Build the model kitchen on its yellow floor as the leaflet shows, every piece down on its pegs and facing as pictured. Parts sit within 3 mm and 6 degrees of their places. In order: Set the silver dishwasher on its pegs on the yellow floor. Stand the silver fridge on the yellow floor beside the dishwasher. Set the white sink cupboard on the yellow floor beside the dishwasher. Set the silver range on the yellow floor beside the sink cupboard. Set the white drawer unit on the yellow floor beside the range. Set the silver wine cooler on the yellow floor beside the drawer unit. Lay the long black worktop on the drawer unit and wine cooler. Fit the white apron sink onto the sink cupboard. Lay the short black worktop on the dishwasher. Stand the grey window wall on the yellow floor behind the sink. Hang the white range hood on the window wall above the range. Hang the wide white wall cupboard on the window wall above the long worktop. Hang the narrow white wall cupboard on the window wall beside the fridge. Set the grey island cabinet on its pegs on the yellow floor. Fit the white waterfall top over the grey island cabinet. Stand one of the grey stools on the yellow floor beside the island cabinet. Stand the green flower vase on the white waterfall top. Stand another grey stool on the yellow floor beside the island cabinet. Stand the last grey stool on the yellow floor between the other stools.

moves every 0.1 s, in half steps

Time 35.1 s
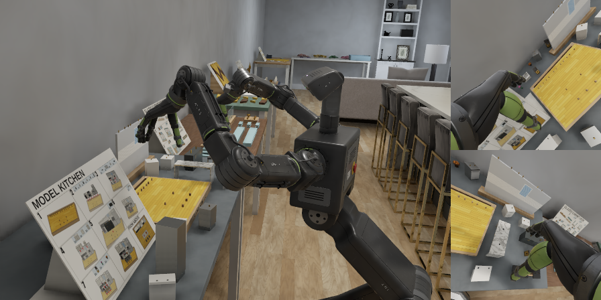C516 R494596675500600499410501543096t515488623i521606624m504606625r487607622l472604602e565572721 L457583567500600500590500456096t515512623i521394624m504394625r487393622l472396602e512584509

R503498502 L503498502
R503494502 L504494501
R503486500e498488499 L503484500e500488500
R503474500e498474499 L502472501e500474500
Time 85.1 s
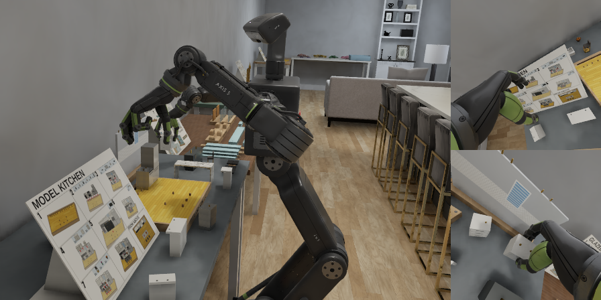C516 R442621712500600501401500514045t515516624i524576625m507576625r490543556l478542551e528575756 L455568514500600500600500501073t515497625i524409626m507409625r490460566l478461560e540560493

R500398500e491466503
R502402497e486472500
R499416480e470478494 L502498501
R494430459
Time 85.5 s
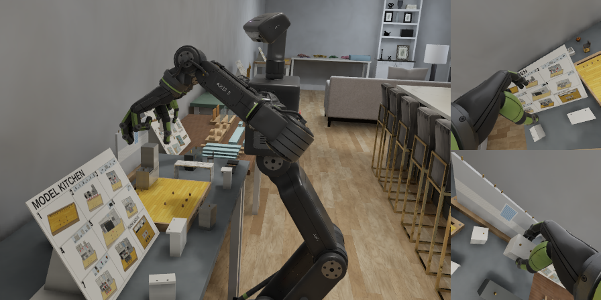C516 R442598709501600500401500514044t515516624i524576625m507576625r490543556l478542551e524568756 L455568515500600500600500501073t515497625i524409626m507409625r490460566l478461560e540560493

R490454430
R486472405
R483488388
R483496378499502502500e401496436
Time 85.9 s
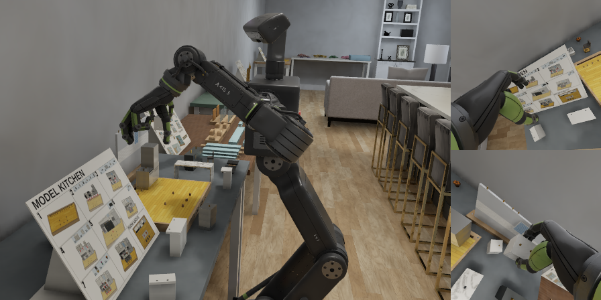C516 R438593688501600501401501514044t515516624i524576625m507576625r490543556l478542551e507568747 L455568514500600500600500501073t515497625i524409626m507409625r490460566l478461560e540560493

R483500374e402494424
R484498376e407494416
R484498376498500499500e412494402
R484498376e423494397
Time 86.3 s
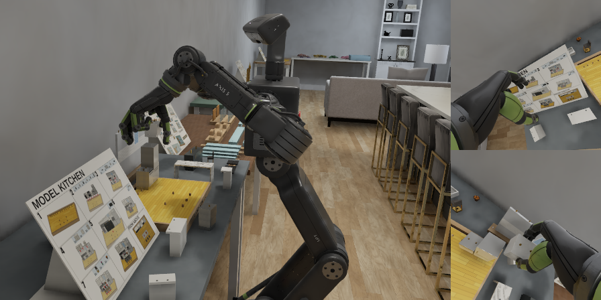C516 R434593660501600501401501515044t515516624i524576625m507576625r490543556l478542551e486566729 L455568514500600500600500501073t515497625i524409626m507409625r490460566l478461560e539561493

R484496376499502502500e432490392
R484498376499502502500e443490390
R485500378e453470392
R485502385e468444399
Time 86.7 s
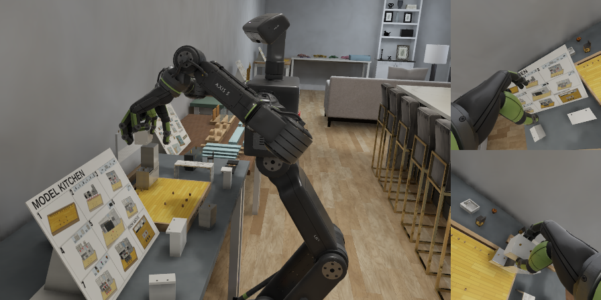C516 R430594632501600501401500516044t515516624i524576625m507576625r490543556l478542551e473562705 L455568514500600500600500501073t515497625i524409626m507409625r490460566l478461560e539560493

R487518403t503522495m499489497e479462415
R491532428e486500429
R496556456e492526455
R498572482
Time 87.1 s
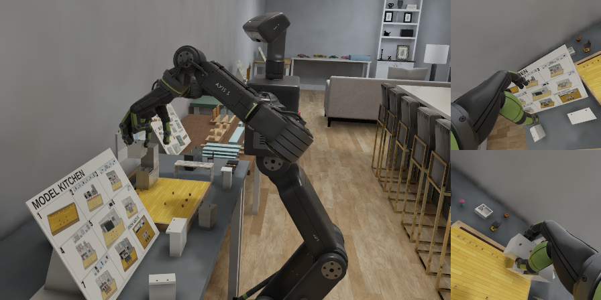C516 R428603618500600501401500516044t516516624i524576625m506575625r490543556l478542551e470560690 L455568514500600500600500501073t515497625i524409626m507409625r490460566l478461560e540560493

R501584496
R503584500
R502584501
R502578501
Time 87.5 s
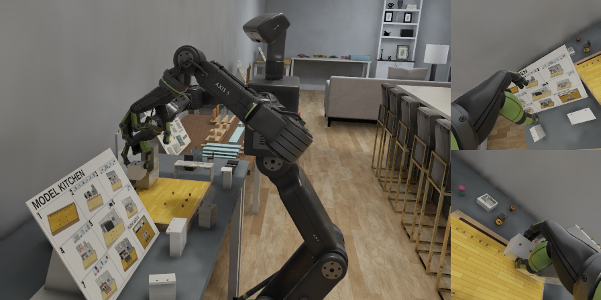C516 R428623617500600500401500516044t516516624i524576625m506575625r490543556l478542551e470571689 L455568514500600500600500501073t515497625i524409626m507409625r490460566l478461560e540560493

R503562502
R503546502
R503526502t501522496m500490498
R503512502
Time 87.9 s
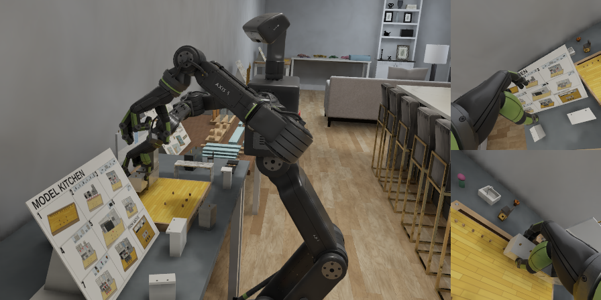C516 R428632617500600500401500516044t516516624i524576625m506575625r490543556l478542551e472578689 L455568514500600500600500501073t515497625i524409626m507409625r490460566l478461560e540560493

hold
hold
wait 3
R502498501500502500500
hold
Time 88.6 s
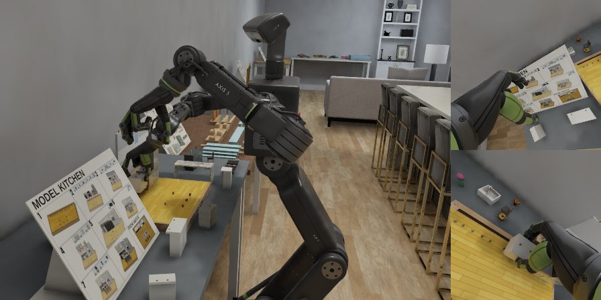C516 R428632617500600500401500517044t516516624i524576625m506575625r490543556l478542551e472578689 L455568514500600500600500501073t515497625i524409626m507409625r490460566l478461560e540560493

Rt500522496
R503496502
hold
hold
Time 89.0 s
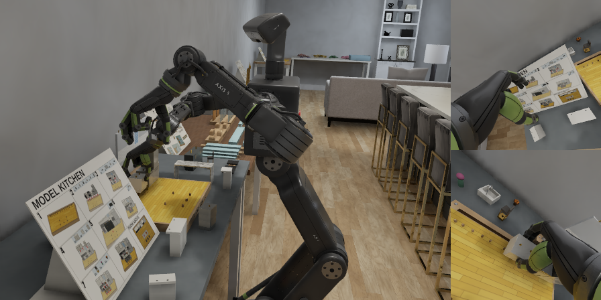C516 R428632617500600500401500517044t515516624i524575625m506575625r490543556l478542551e472578689 L455568514500600500600500501073t515497625i524409626m507409625r490460566l478461560e540560493

hold
R504498505500498500500
R506498509
R508500510502498501500
R509500508
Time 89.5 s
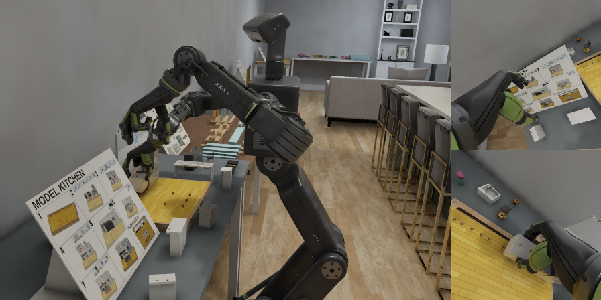C516 R428632618500600501401500516044t515516624i524575625m506575625r490543556l478542551e472578690 L455568514500600500600500501073t515497625i524409626m507409625r490460566l478461560e540560493

R507500507503498500500
R504502508
R503502507
R502504504
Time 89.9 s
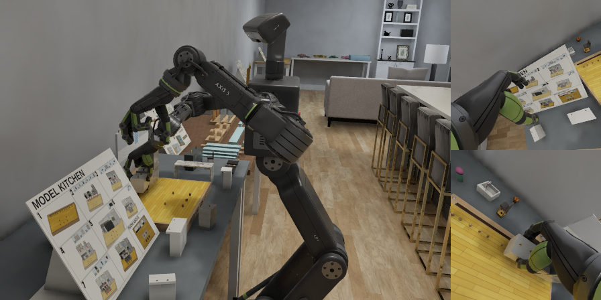C516 R429633620500600502401500515044t515516624i524575625m506575625r490543556l478542551e472578691 L455568514500600500600500501073t515497625i524409626m507409625r490460566l478461560e540560493

R502506504
R503508502
R502508501
R502508501
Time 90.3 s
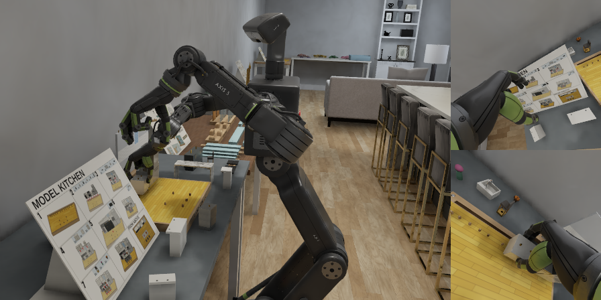C516 R429635620500600502401500515044t515516624i524575625m506575626r490543556l478542551e472580691 L455568514500600500600500501073t515497625i524409626m507409625r490460566l478461560e540560493

R503506502
hold
hold
Rt501517497i500491499m499492498
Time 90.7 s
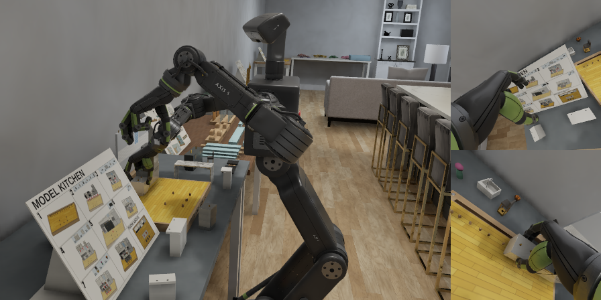C516 R429636620500600502401500515044t515516624i524575625m506576626r490543556l478542551e472580691 L455568514500600500600500501073t515497625i524409626m507409625r490460566l478461560e540560493

Rt500506500i500497500m500497500
Rt500499500i500501500m500501500
Rt500497500i499503500m500503500
Rt500495500i500505500m500505500
